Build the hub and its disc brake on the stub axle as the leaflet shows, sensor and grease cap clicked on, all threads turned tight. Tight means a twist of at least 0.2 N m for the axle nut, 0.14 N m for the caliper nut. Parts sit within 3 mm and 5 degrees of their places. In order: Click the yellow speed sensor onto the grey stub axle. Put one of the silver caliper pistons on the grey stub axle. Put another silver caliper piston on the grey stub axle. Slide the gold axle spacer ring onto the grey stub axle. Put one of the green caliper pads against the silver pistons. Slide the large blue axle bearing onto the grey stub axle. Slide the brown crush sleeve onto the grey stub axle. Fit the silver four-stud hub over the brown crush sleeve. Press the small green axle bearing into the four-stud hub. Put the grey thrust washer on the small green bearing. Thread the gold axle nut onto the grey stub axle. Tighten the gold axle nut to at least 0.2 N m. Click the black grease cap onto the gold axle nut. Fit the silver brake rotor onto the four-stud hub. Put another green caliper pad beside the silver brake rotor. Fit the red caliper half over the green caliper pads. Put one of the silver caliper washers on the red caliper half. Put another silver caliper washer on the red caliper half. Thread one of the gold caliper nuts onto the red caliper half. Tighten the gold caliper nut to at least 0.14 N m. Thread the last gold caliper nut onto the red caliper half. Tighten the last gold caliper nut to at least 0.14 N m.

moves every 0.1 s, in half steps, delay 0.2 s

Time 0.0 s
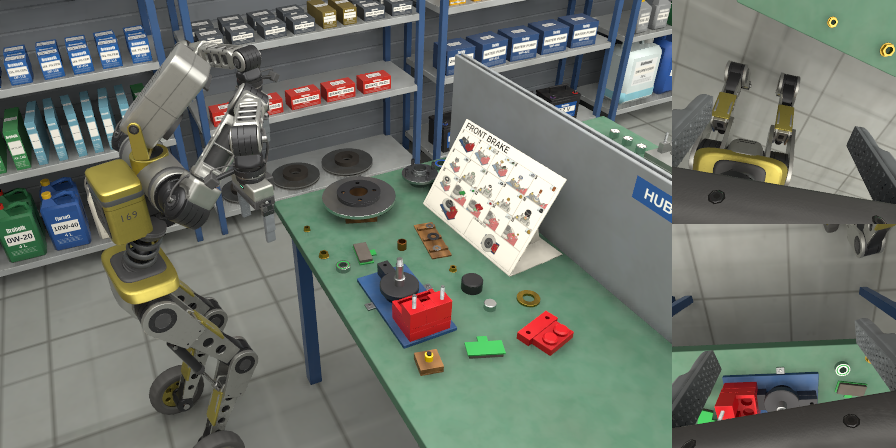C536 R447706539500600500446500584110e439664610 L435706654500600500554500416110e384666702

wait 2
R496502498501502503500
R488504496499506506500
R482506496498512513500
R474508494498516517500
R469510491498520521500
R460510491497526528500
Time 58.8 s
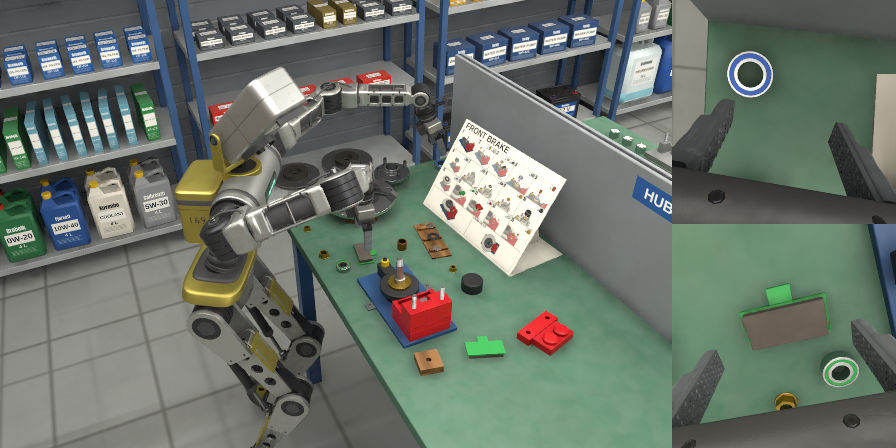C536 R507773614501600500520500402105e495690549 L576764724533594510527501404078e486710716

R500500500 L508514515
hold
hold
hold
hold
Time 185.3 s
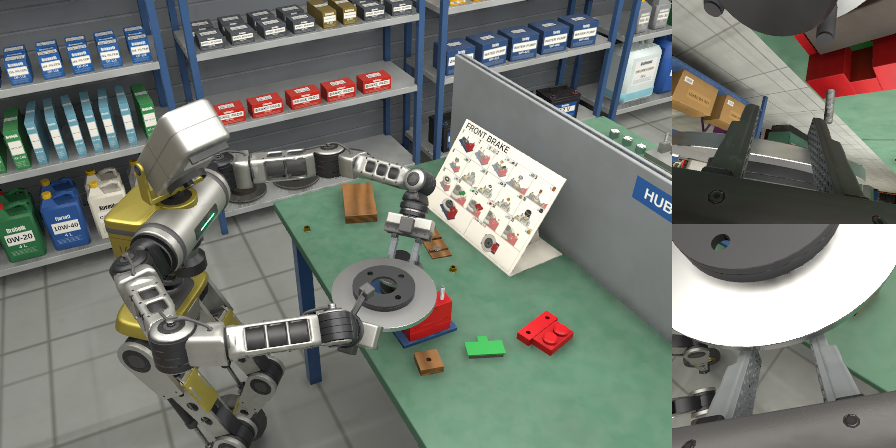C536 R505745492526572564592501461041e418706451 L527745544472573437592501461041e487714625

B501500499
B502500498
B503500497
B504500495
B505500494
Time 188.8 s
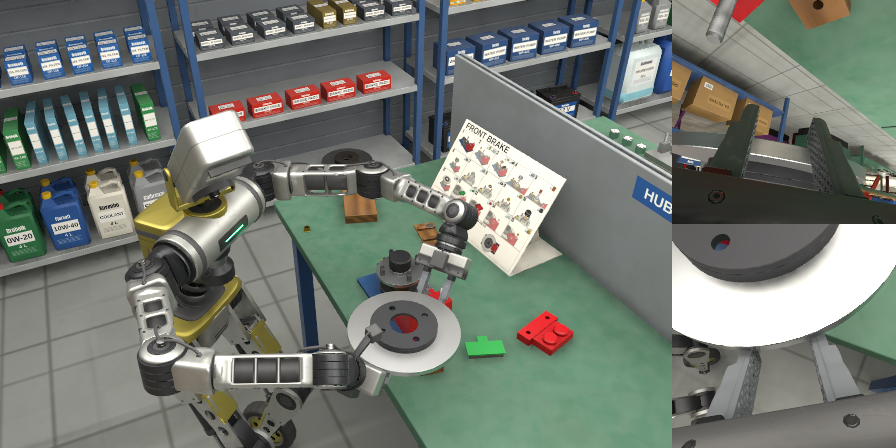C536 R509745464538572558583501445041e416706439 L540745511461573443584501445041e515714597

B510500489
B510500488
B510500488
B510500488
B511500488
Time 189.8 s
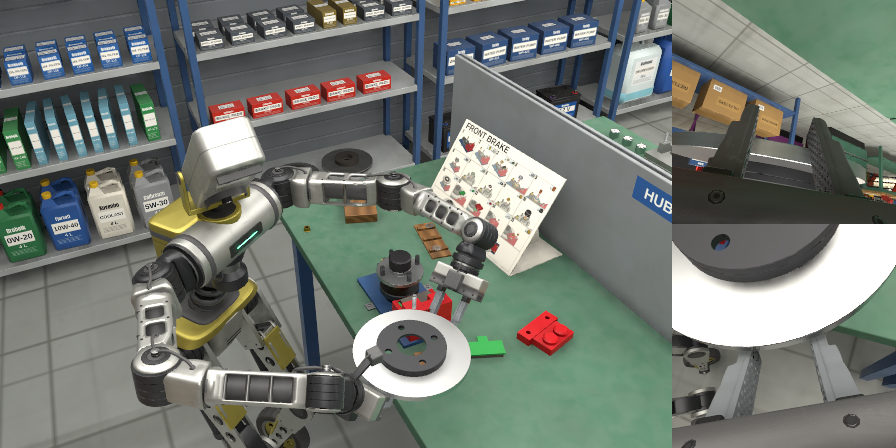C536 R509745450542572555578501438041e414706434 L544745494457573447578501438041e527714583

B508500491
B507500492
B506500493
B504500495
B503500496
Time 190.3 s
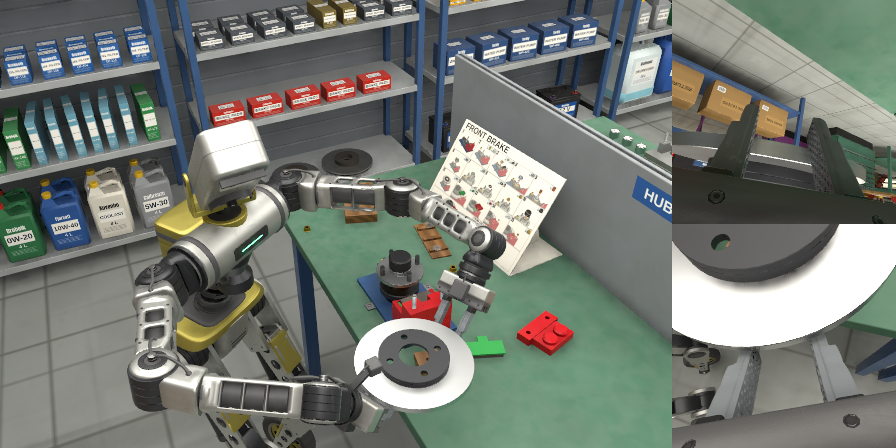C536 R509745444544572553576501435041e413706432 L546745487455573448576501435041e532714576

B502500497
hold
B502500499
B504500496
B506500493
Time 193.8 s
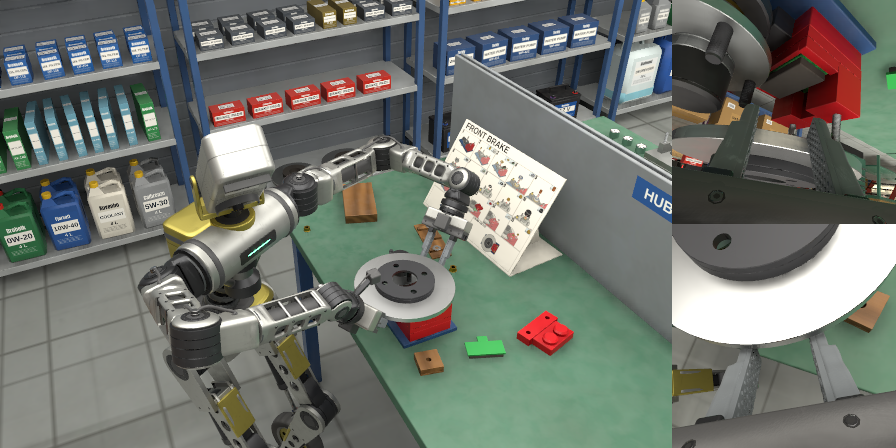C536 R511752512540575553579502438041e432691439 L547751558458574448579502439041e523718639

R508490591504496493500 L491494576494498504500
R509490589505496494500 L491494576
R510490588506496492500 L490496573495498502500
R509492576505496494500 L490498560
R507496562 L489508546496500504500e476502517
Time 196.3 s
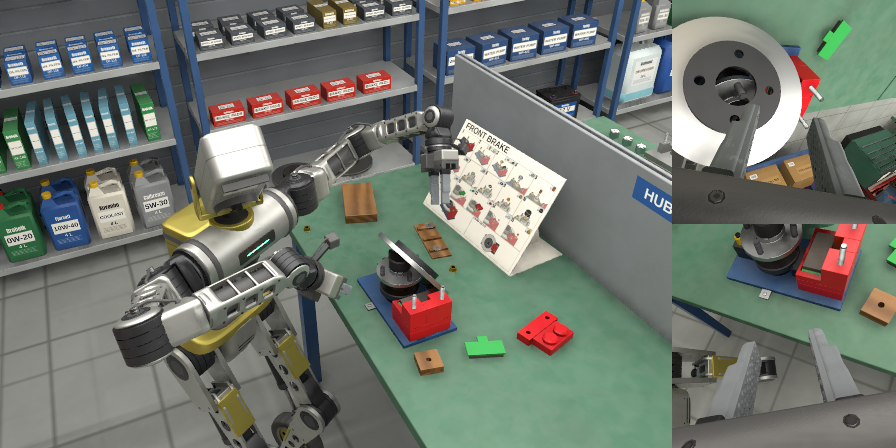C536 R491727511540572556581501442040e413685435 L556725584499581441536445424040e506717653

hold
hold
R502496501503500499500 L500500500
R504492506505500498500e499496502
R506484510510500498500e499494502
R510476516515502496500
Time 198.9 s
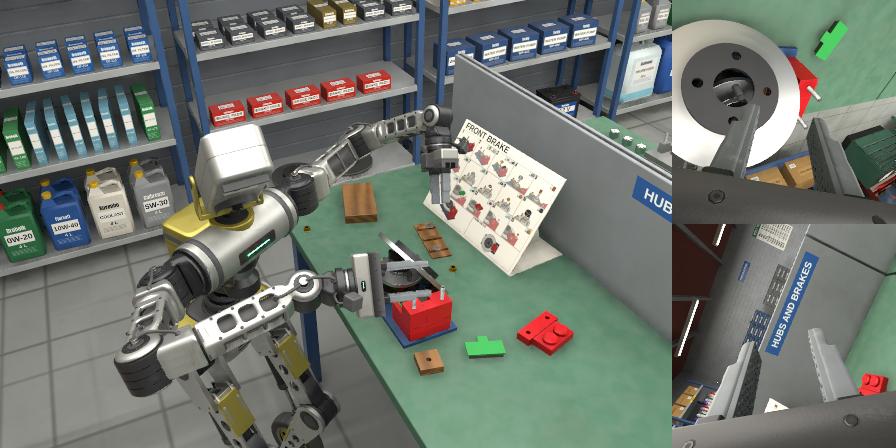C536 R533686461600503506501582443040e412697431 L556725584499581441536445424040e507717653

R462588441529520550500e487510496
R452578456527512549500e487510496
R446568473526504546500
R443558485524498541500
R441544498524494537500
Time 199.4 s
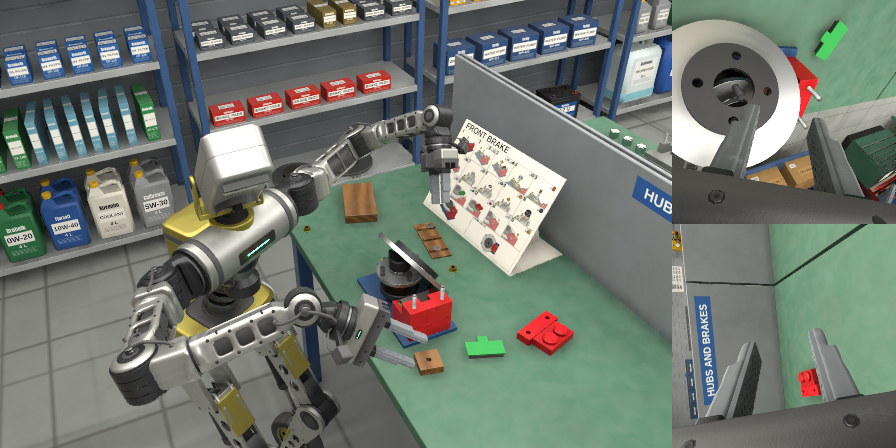C536 R527707442589544490456584469040e410700429 L556725584499581441536445424040e507717653

R443534507524490532500
R446526514524486528500
R449518517524484523500e485500499
R454510520522484520500e487496500
R458502522519484516500e491498500
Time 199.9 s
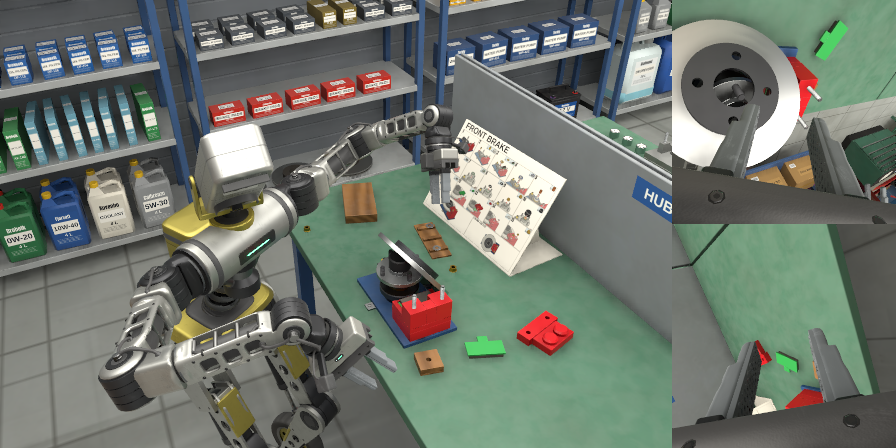C536 R511720440569572507429569484040e405702428 L556725584499581441536445424040e506717653

R463500520516484512500e489504499
R470498516513486509500e494504499
R478496513511490505500e494502499
R484496510509492504500e496500500
R488498505505494503500
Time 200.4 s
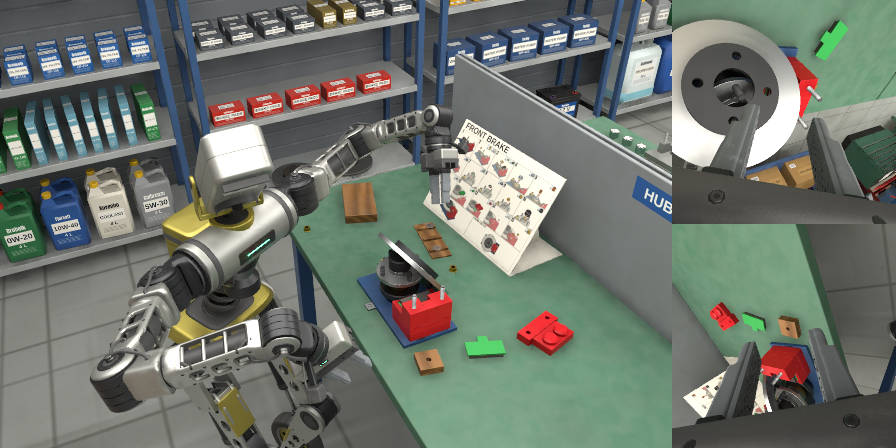C536 R499722446553578532422560484040e402702428 L556725584499581441536445424040e507717653

hold
hold
hold
B500500496
B500500485
B500500471
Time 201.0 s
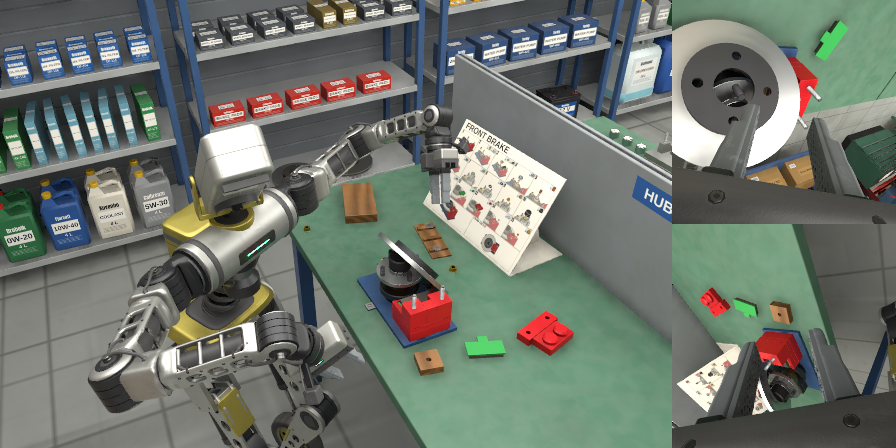C536 R497721447551578537421559483040e401703428 L556725584499581441536445424040e507717653

L499500497 B500500458
R498500499 B500500448
R498500499 L501500498 B500500439
R498500499 L501500498 B500500431
B500500426
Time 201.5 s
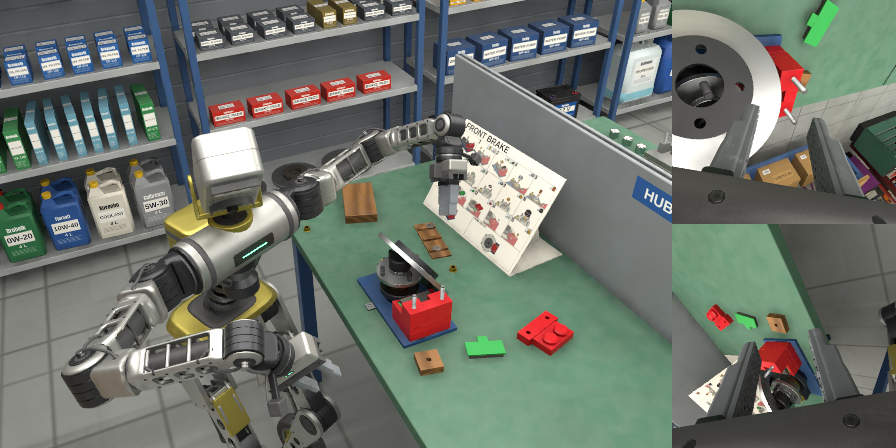C536 R483721439555578531420559493040e386703432 L559725567492581442526445421040e518717642

R498500499 B500500425
B500500426
B500500430
B500500436
B500500444
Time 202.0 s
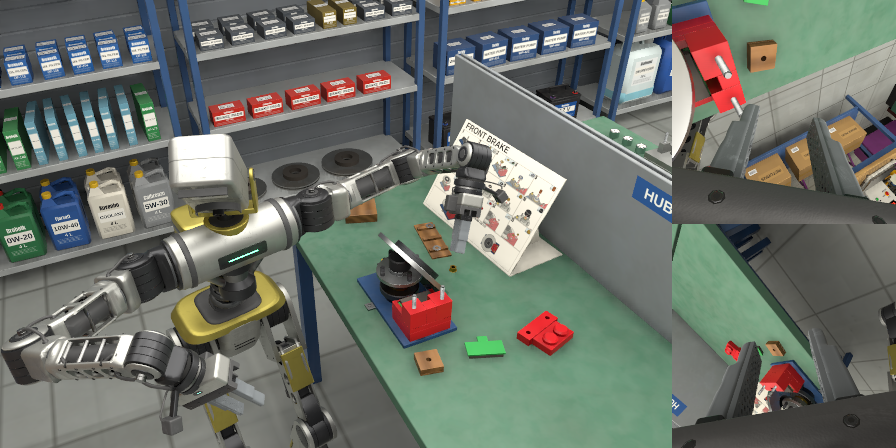C536 R450721427561578515421559515040e354703446 L558725530477581446504445416040e539717613

R502500501 B500500454
B500500466
L501500503 B500500479
R503500499 B499500492
R504500500 L501500503 B493500499
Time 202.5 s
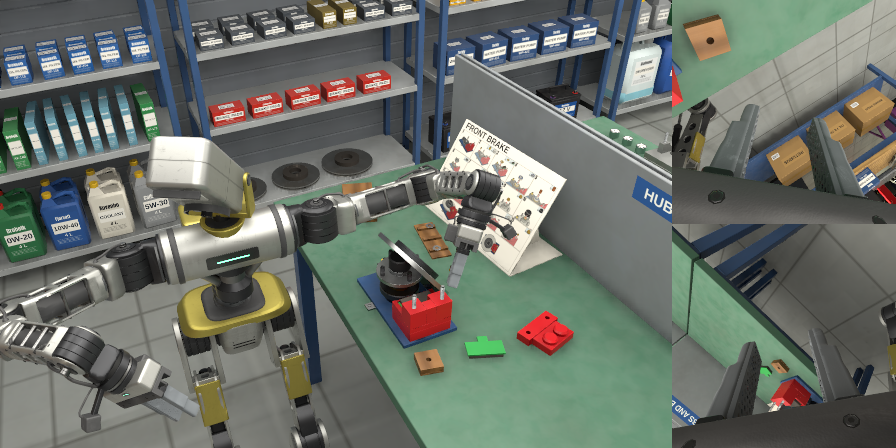C536 R425721424563578503425559530040e335703462 L551725504467581452488445417040e548717590

B482500501
B469500500
B458500500
B449500500
B442500499
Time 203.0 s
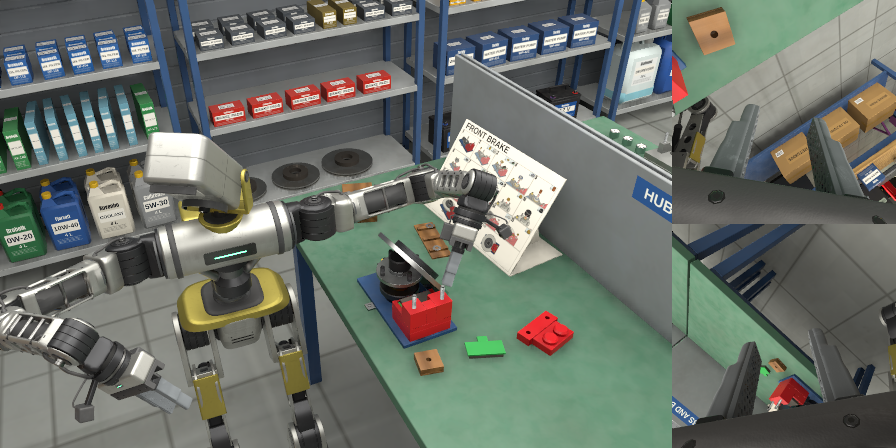C536 R422721429563578502425559531040e332703470 L549725507466581452486445417040e546717595

B437500499
B435500500
B435500500
B438500499
B443500499
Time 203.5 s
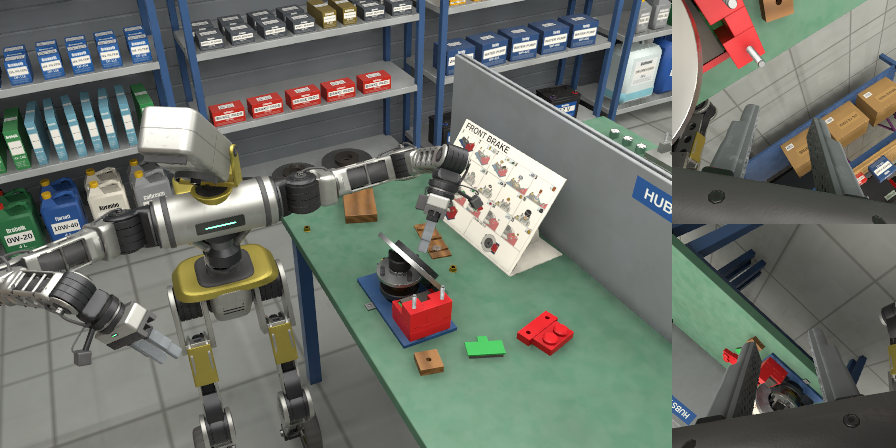C536 R411721461563578502426559531040e322703500 L538725539466581452486445417040e536717625

B450500500
B459500500
B470500500
B482500500
B493500501
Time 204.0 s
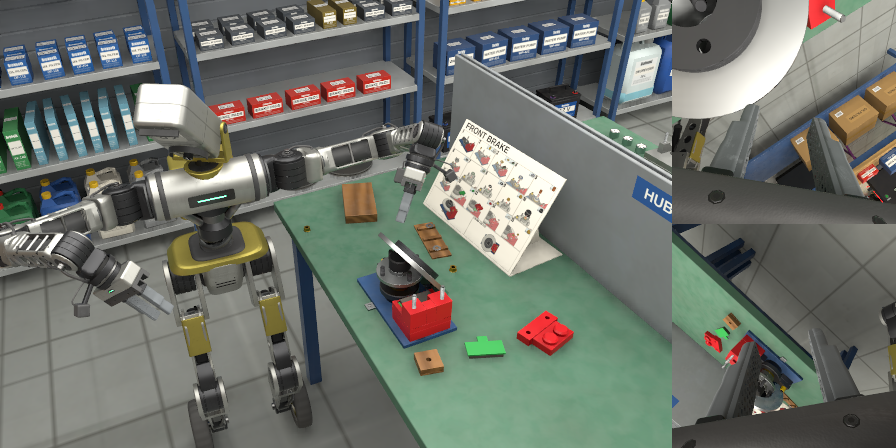C536 R402721489563578501426559531040e312703528 L528725567466581452486445418040e527717652

B500500506
B501500516
B500500528
B500500538
R502500501 L501500503 B500500548
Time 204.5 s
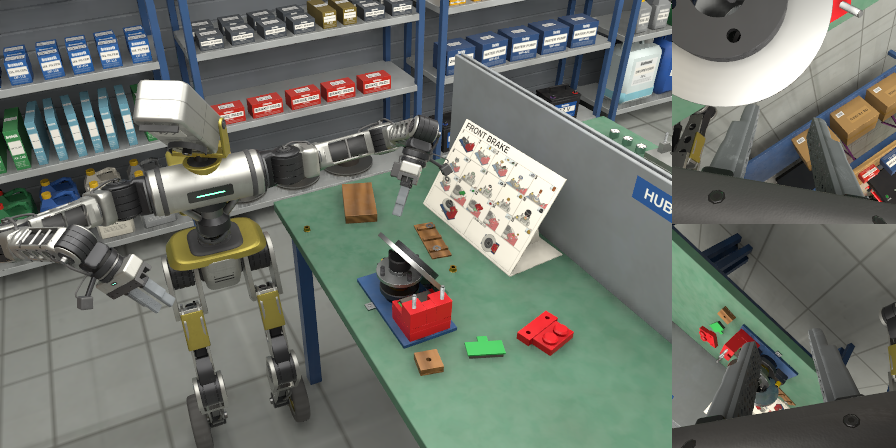C536 R403721493563578503425559530040e313703530 L528725574467581451488445417040e525717659

L502500501 B500500556
R502500501 L501500503 B499500564
B499500570
B500500575
R502500501 B500500577
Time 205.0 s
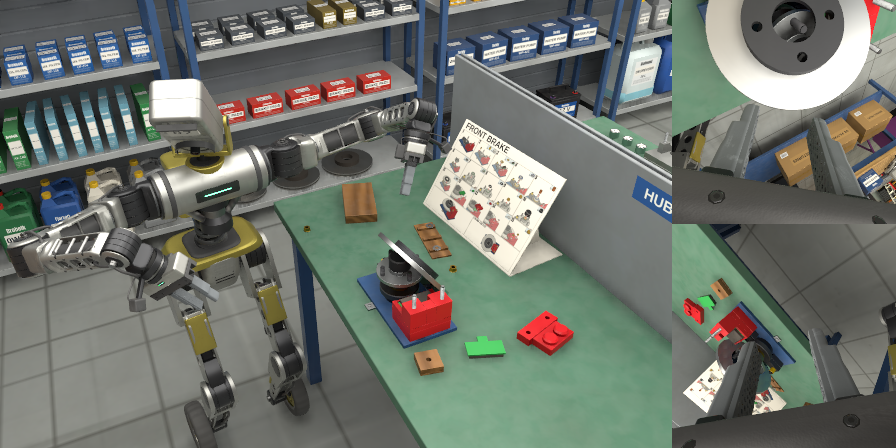C536 R427721496561578515421559515040e332703515 L535725599477581446504445416040e516717682

L500500500 B500500579
B500500579
B500500578
L500500500 B500500574
B500500570
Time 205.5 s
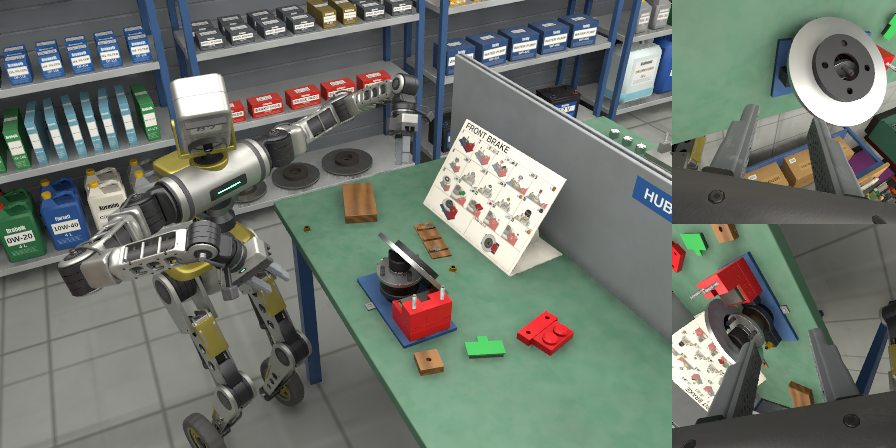C536 R463721510554578532420559491040e366703500 L536725639493581441528445421040e493717713

B500500564
B500500556
R498500499 L501500498 B500500547
B500500538
R499500497 B500500528
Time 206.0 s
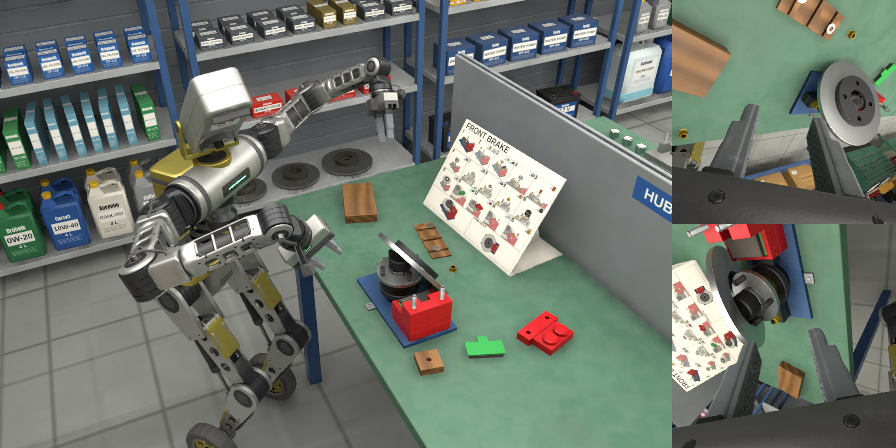C536 R489721529544578544425559471040e398702495 L527725673508581442547445431040e467717734

L501500498 B500500517
R497500496 L502500496
hold
hold
hold
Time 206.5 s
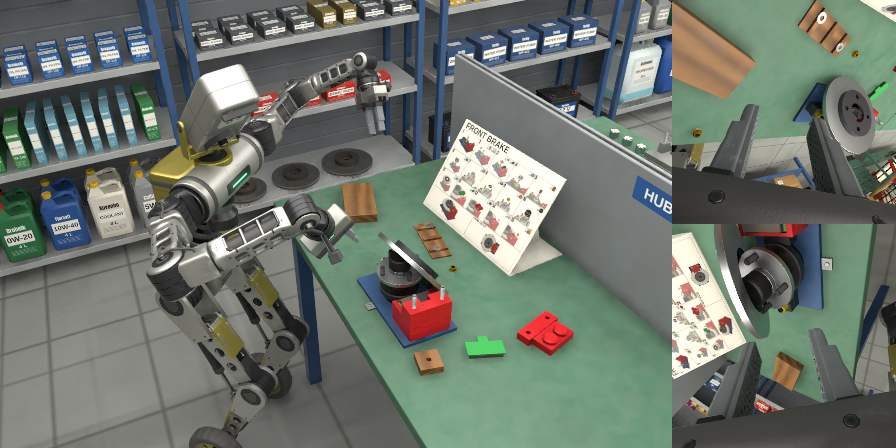C536 R497721537540578548428559464040e409703495 L522725684513581443553445435040e457717739

R504502500500500500495 L499502497501502498495
R523512503 L497506479504510488500
R545522504500498500500 L494512454510520476500
R563530504 L491520428519530462500
R572534504500498500500 L487524409524540452500
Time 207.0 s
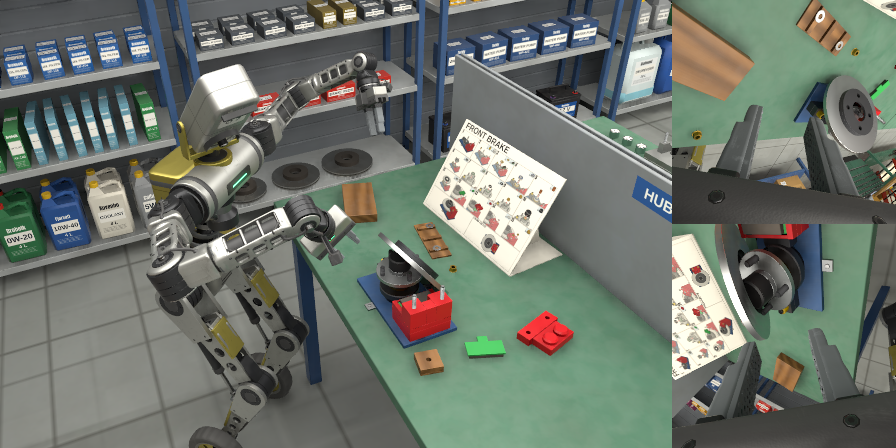C536 R499722537540578548428559465040e410703496 L522725681514581443549444433035e457717739

R575536506 L486526397528546447500
R574536508e565506530 L485526395530548448500
R575536506500498500500e565506536 L485526395532548449500
R573534505e565510541 L484526396536548451500
R572538507e565514545 L484528396537546452500
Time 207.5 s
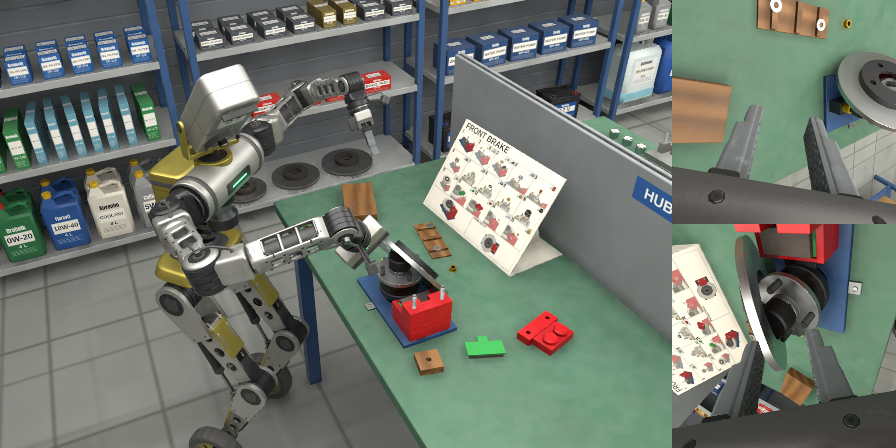C536 R515730538539578549428559463035e427705502 L519731660529583453503450413035e464716736

R569538510498498499500 L487526395540546455500
R554538513 L487524395542546456500e606486399
R539536515 L485526395544546457500e599482377
R527532518 L484524394547544459500e589478357
R518528518 L484524396549542460500e572480346
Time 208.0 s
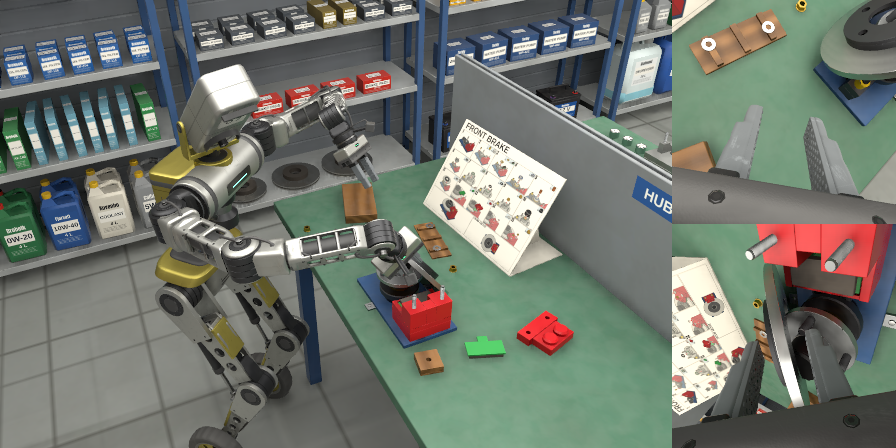C536 R536741541537578550429558461035e444709515 L515739629550580467445499417035e490713717

R511518510 L490526403547538463500e550480355
L498530414541532471500e528484376
L511534436529522481500
L525536459517514488500
L531538478507506495500
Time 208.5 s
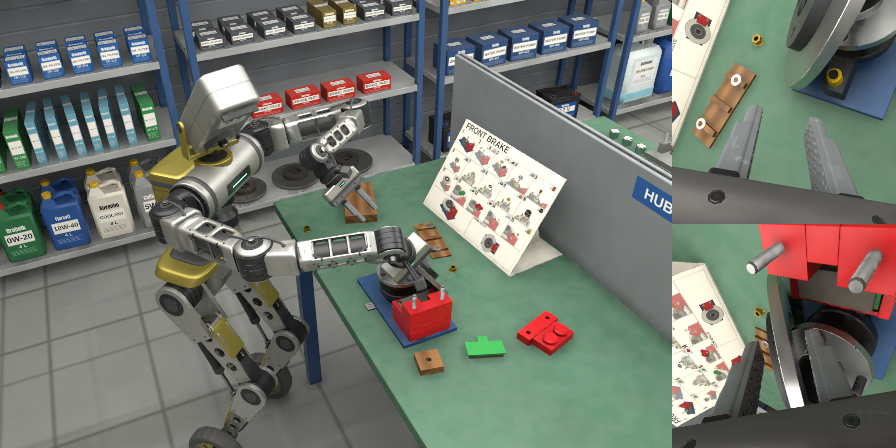C536 R540747544538578549429559462035e447712519 L512746605565572478429548449035e507708679

L529534486
L517520493
L505506498
R499500502
hold
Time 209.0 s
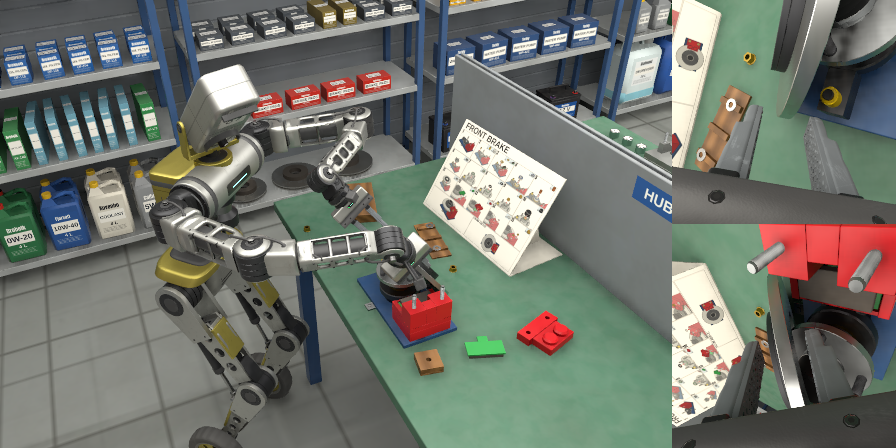C536 R540747544538578549429559462035e447712518 L519755596569570481429559462035e508712673

R502502501 L501502498
R507512508501500498500 L510512494
R514524516501498498500 L518524491
R517528520 L522528491
R515528519 L523524494
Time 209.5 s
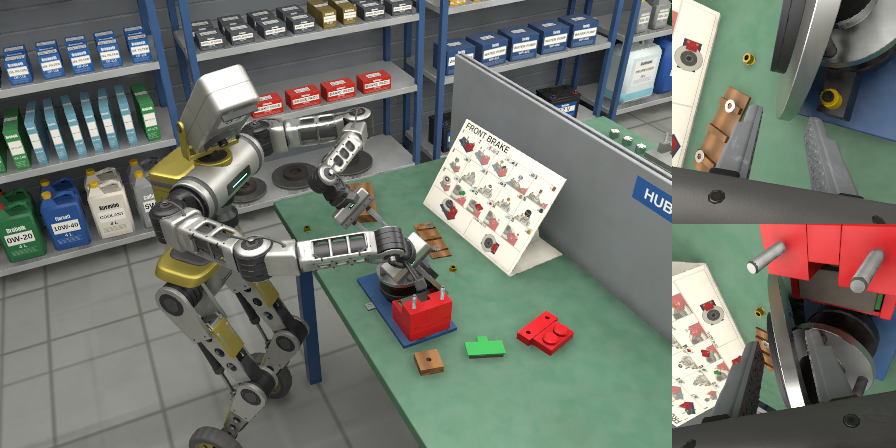C536 R540747545538578549429559462035e448712519 L520755595569570480429559461035e508712673

R513526518 L521522493
R512526517 L523522494
R513526515 L523524494
R513524515 L521522495
R508514511 L513512497
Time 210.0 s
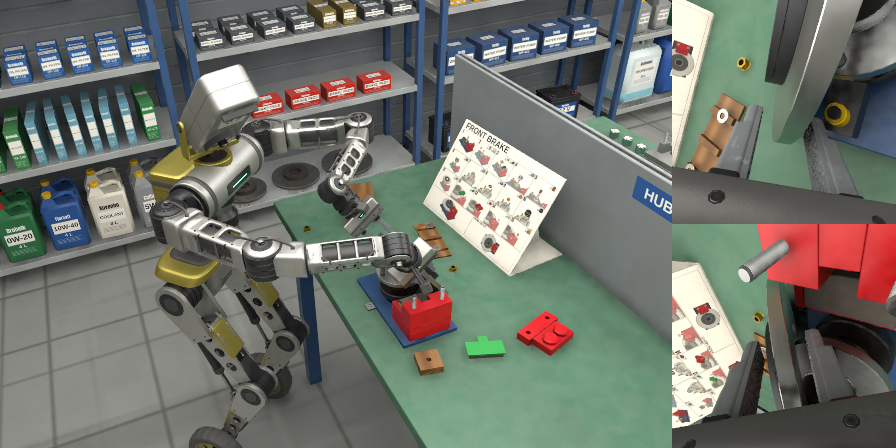C536 R544755550538578550429559461035e451716523 L526763593569570480429559461035e508716673

hold
L500500500
R499500497500500500465 L498500499500500500465
hold
hold
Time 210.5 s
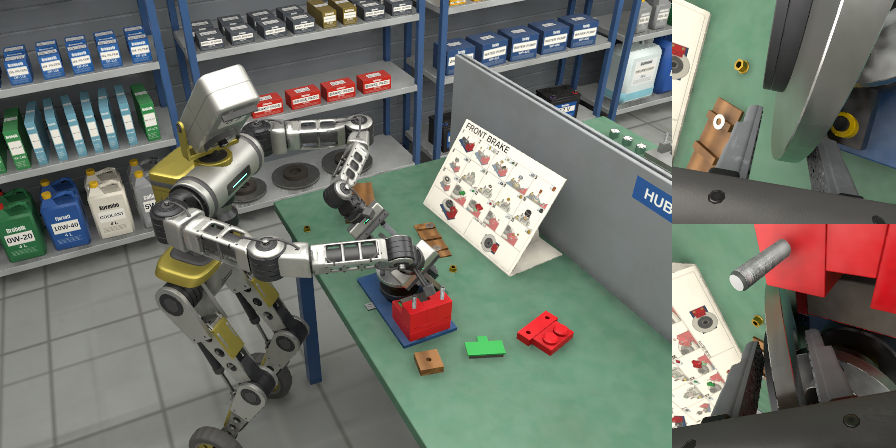C536 R546759552538578550430559461035e453718526 L529766592569570480429559461035e508718673

L500500500
hold
hold
R501494503 L500496500
R503488504 L502490501
R504480504 L502482501
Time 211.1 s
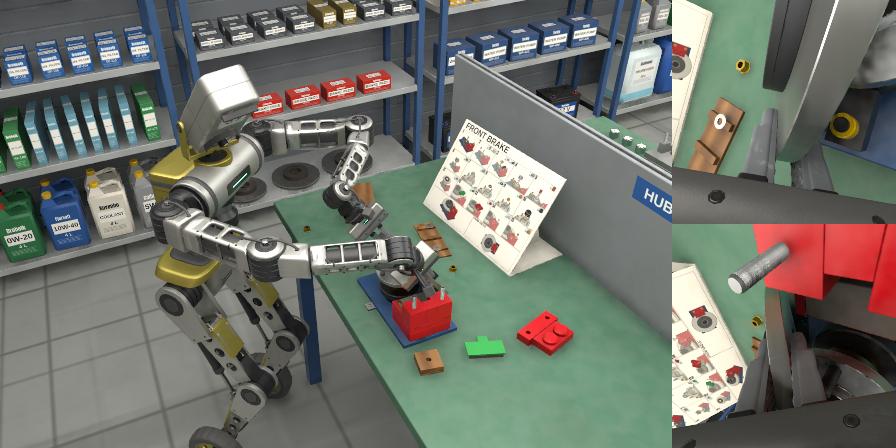C536 R546759552538578550430560461012e453718525 L529766592570569481430560461012e508718672

R506470505 L504474502e499480506
R506460505 L504466502
R505450507e499472506 L503456504
R504446506 L503452504
R504438504 L500444504
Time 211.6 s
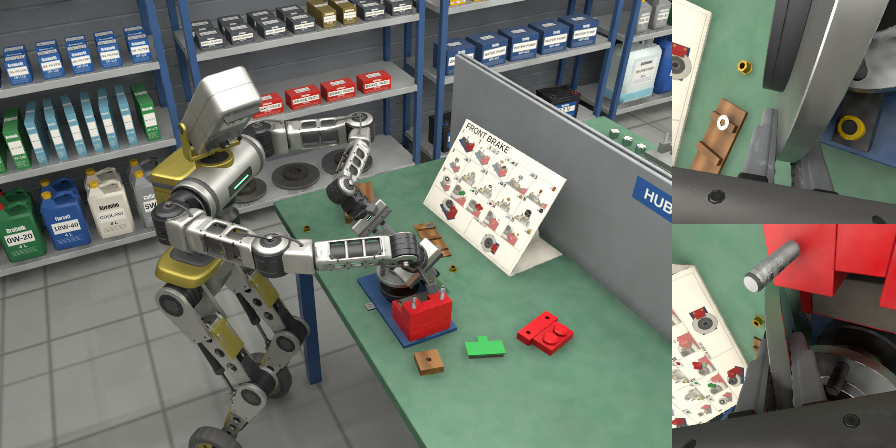C536 R547757552536579550428557461012e455717528 L531763593567571480428557461012e508716674

R504444504 L501450503
R504450502 L501458503
R501470503 L497476501
L497484501
hold
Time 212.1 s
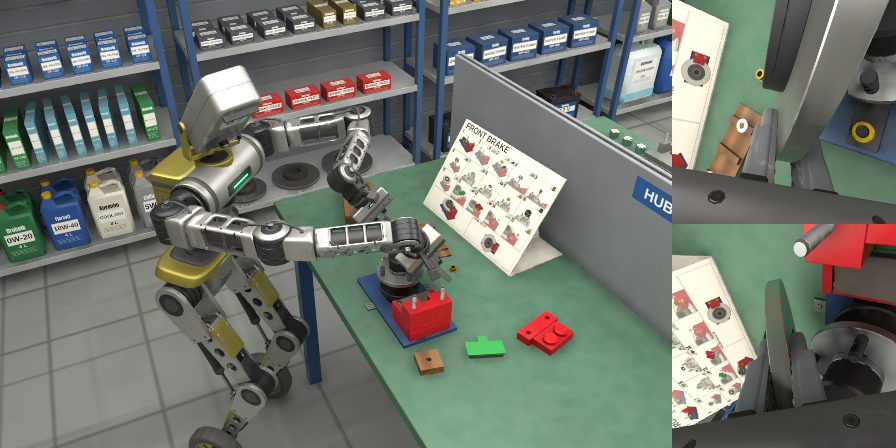C536 R549748553536579550428558461012e456712532 L532754594568571480428558461012e508712675

hold
R496480500500502496500 L495486502500502496500
R496476500501504494500 L496482500501502494500
R492472498502506492500 L496478500502504492500
R490468497500508491500 L497476501500506491500
R488464496498510490500 L499474502498510490500
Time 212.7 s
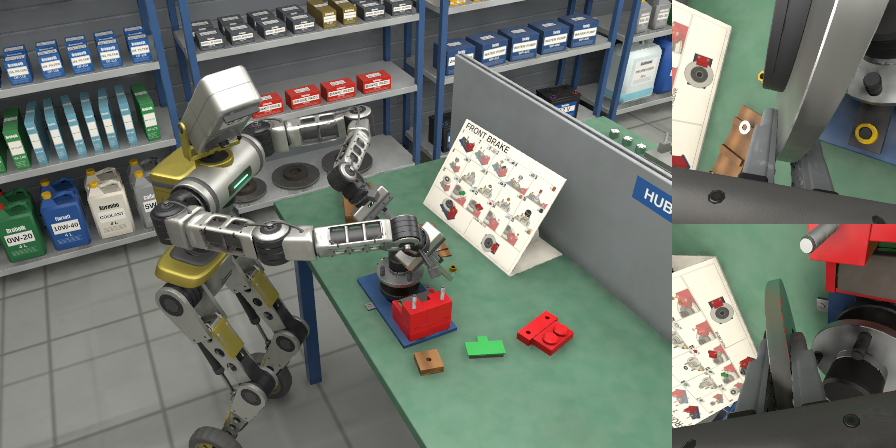C536 R549747553537579549429558461012e455711531 L532754594568570480429558461012e508711676

R484462496499512488500 L501472503499512488500
R480460495501514485500 L501472503499514484500
R476458495500516482500 L502472501499516484500
R474458494500518482500 L504470500498520481500
R473458496499518479500 L506472501496520480500
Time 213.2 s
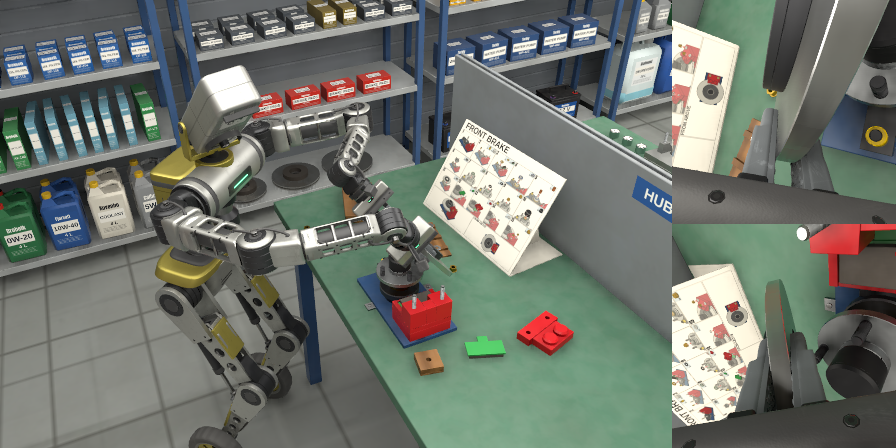C536 R546741552548576544430563467012e448708519 L534750594571565473430563467012e507711680

R472462497499518479500e450470462 L504474500497520479500
R470464498499518479500 L506476501497522479500
R470468498499518479500 L507478499496522480500
R471470499499516479500 L507482499495522479500
R471474499499514479500 L508484497495522479500e489502530
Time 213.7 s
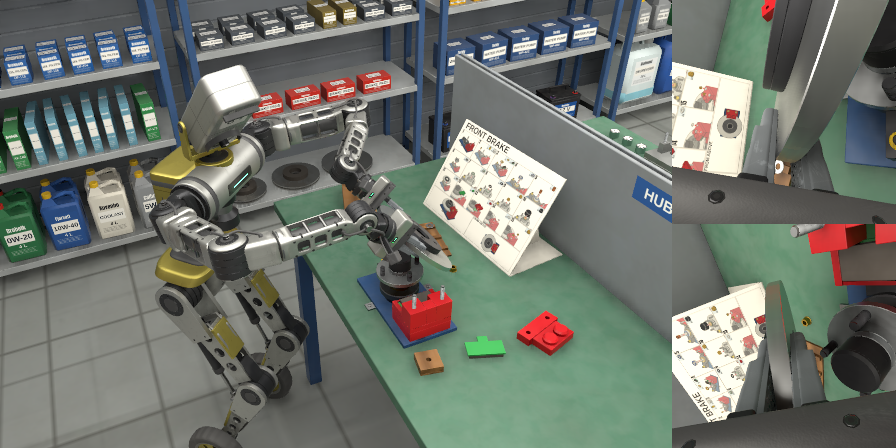C536 R539735550566568531435573478012e435702508 L537746593573553458435573479012e505711688

R470476501499516479500 L506484496495522478500e490504529
R470480503499516479500 L506484496497522479500
R469482505499516479500 L506488496496522480500
R469488505499514479500 L507490495496522480500
R471488505499514479500 L510490494495522479500
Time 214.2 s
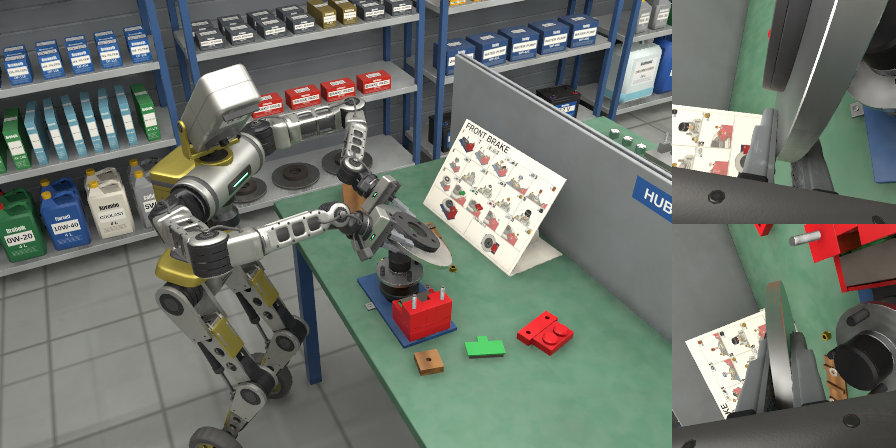C536 R533733550579559516443581487012e426696504 L540744592572542444443581487012e503713696

R472488506497514479500 L510490494495522479500
R471492508497514479500 L510492494495520479500
R472494506497514479500 L508492493495520479500
R472494506497514479500e511520505 L507490490496520480500
R473494509497514479500e518516509 L507490490496520480500
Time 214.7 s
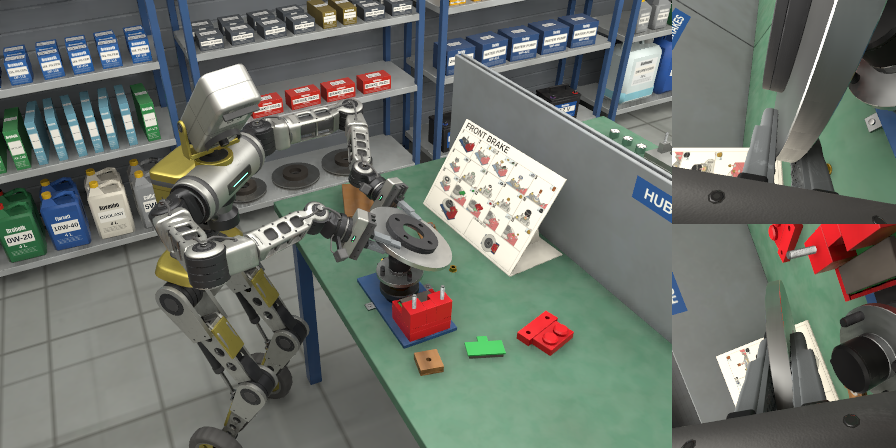C536 R527734550589546499454589495012e425702502 L543745590564529429455589495012e501718701

R475496510495516478500e522520513 L507490490495520479500
R475498510495516478500 L507492490495520479500
R475500510495516478500 L505492489496520480500
R477494511495516478500 L506486487495518479500
R477500511495516478500 L504490487495518479500
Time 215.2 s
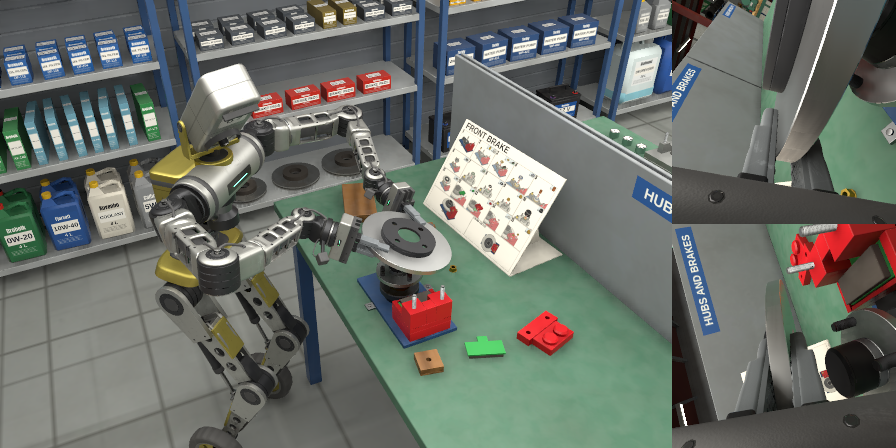C536 R520738552593530479470595501012e430708504 L546746587551517415470595501012e500724702

R479502512495516478500 L504490487496518480500
R479500512496516476500 L504486487497518479500
R480498513495514478500e539524535 L502486487496516480500
R483496512496514480500e538516537 L504486488495514482500
R486494511495512482500 L503484490496512485500
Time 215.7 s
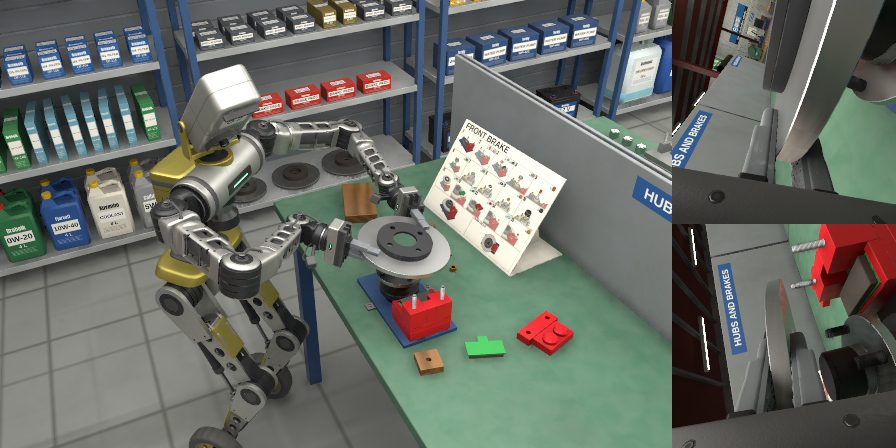C536 R515742554591515461485599502012e440716510 L548746583535508407485599503012e499735700

R487492509497508483500 L500484491496510485500
R488490507496506485500 L499484493495506487500
R489492508497504487500 L500486496496506489500
R494490508497502487500 L501488498
R495488506498500490500 L501486498497500492500
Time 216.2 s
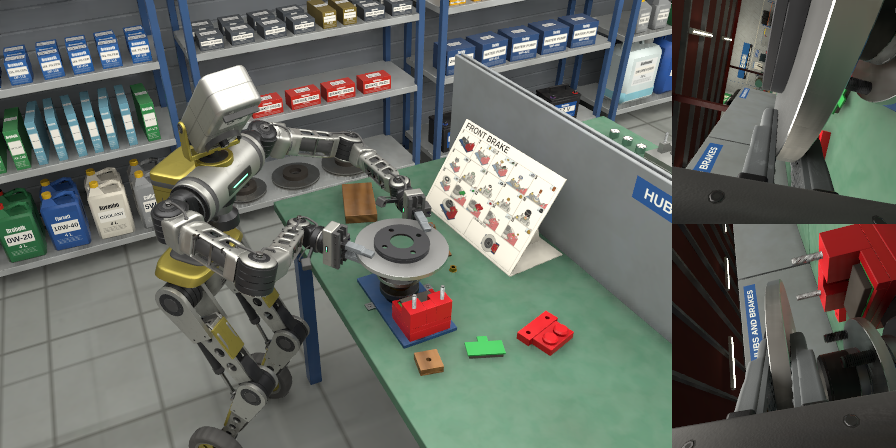C536 R512745555586505449495600502012e446721517 L548746580523503403496600502012e498743696

L498488499
hold
hold
R496492504495498491500 L498492499496498494500
R494498504 L498500499495498493500
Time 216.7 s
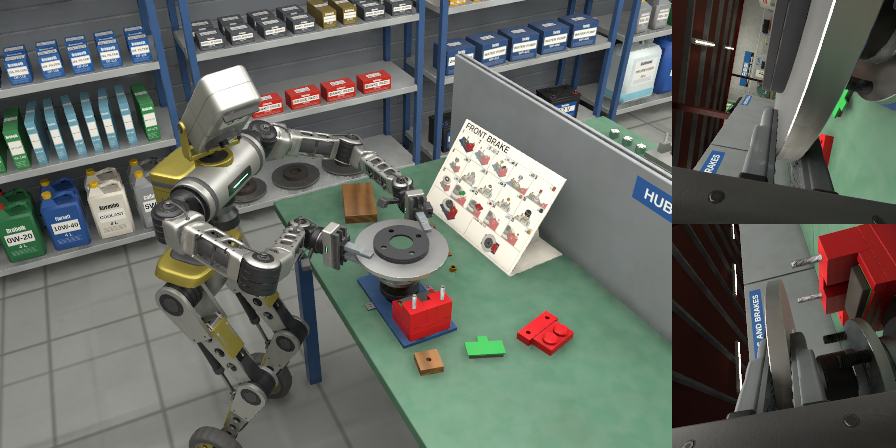C536 R511746556585503447498600502012e447722518 L549746579520502402498600502012e499744695

R494508504495498491500 L498508499495500493500
R495512506495498491500 L497512501
R495514506 L497516501496498494500
R496514504 L497516501e484538488
R496512504 L498512499e486532488
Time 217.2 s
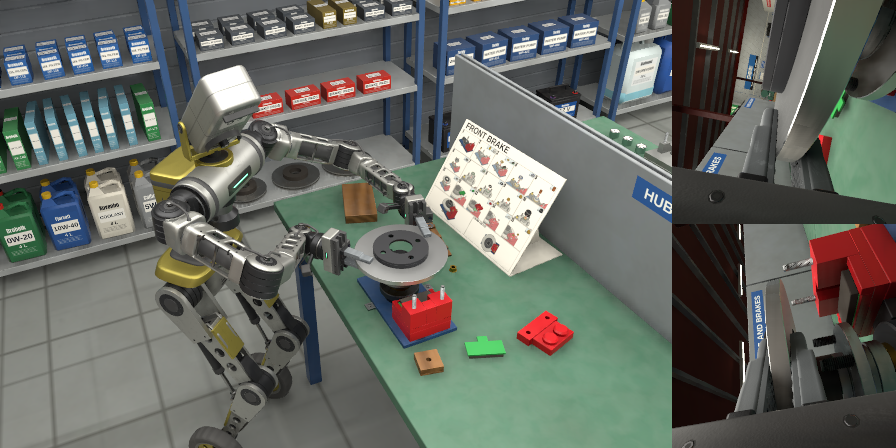C536 R511750556584500446500600500012e448725520 L549750579519500402500600500012e497748693

R496508504 L497510501e490520493
R496504504497498492500 L497506501e494514495
R496502504 L497504501e494514495
R496502504 L498504499e494512495
R496500503 L500504500e496512494
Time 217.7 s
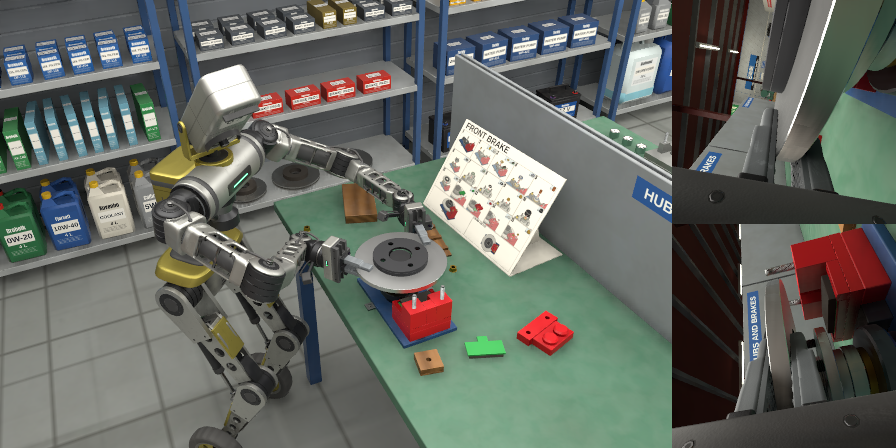C536 R511756556584500446500600500012e448729521 L548756579519500402501600500012e494755691

R496500503 L500502500e496510496
R496498503 L498500499e496510496
R496496503 L498498499e496508496
R496496503 L498498499e496508496
R496496503 L500498500e496508496
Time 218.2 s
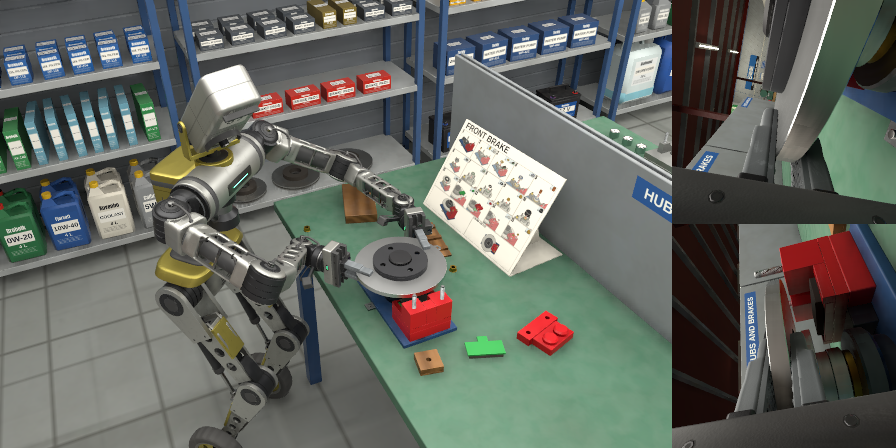C536 R511760556584500446500600499012e448731521 L548760579519499402501600500012e493757690

R496496503 L500498500e497508496
Le497506496
hold
hold
hold
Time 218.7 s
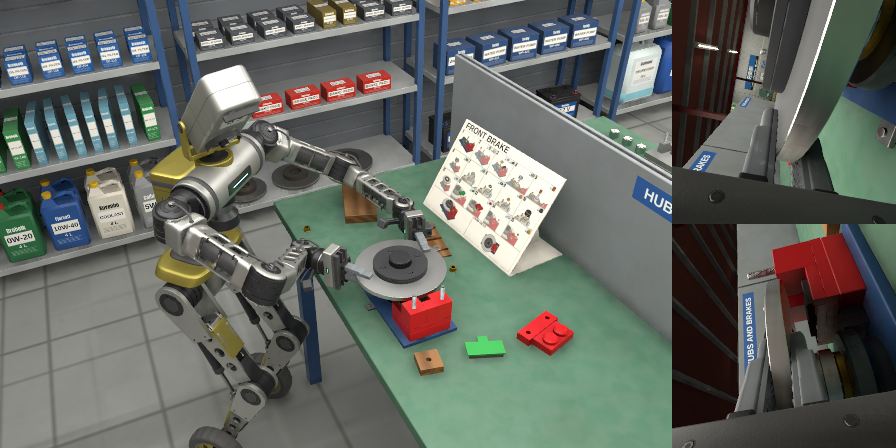C536 R511762556584500446500600500012e448733522 L548762579519500402500600500012e493759690

Le504494502
L498488499e509484504
Le513476506
Le515474505
Le513474504
Le514474503
